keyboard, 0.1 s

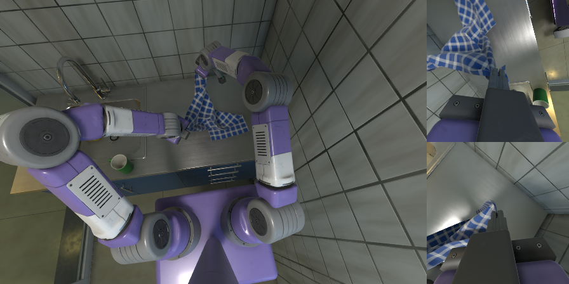R -48 671 660, -20 86 48, 58 -29 76, 2. L -128 698 357, 5 93 38, -49 35 -80, 3. Camera 973, 0 91 41, 100 0 0

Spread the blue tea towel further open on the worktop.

R> a22 r13 s1 i2 j2 L> a15 r16 s4 i1 q3
